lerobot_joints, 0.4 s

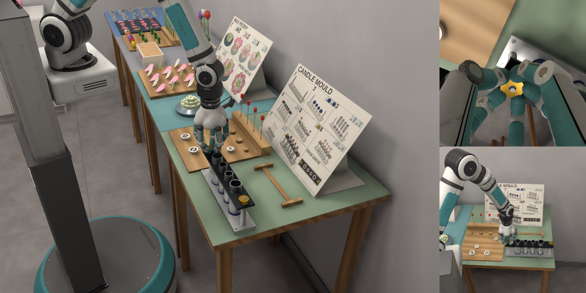R joints 51 36 118 0 26 78, 350 -352 109, 0 0 -100, -63 -78 0, 20, tips 0 -18 146, 13 -11 145, 14 11 145, -5 18 145, -19 0 146. Torso joints 785. Camera -178 -1219 799, 45 69 -56, 84 -54 0
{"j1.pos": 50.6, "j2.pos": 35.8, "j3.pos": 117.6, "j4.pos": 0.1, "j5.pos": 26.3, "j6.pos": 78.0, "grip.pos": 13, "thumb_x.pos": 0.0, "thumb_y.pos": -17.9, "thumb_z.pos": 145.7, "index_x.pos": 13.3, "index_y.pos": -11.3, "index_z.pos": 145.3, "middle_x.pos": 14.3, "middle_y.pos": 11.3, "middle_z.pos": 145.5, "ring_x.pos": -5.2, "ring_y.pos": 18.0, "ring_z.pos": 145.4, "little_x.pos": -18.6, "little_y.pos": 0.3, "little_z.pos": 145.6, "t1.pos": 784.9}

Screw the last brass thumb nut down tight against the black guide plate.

{"j1.pos": 50.6, "j2.pos": 35.7, "j3.pos": 117.6, "j4.pos": 0.0, "j5.pos": 26.5, "j6.pos": 94.0, "grip.pos": 3, "thumb_x.pos": 0.0, "thumb_y.pos": -3.7, "thumb_z.pos": 138.0, "index_x.pos": 0.7, "index_y.pos": 9.2, "index_z.pos": 134.4, "middle_x.pos": -6.3, "middle_y.pos": 2.7, "middle_z.pos": 134.4, "ring_x.pos": -5.6, "ring_y.pos": -6.8, "ring_z.pos": 133.5, "little_x.pos": 5.0, "little_y.pos": -8.9, "little_z.pos": 133.7, "t1.pos": 785.0}
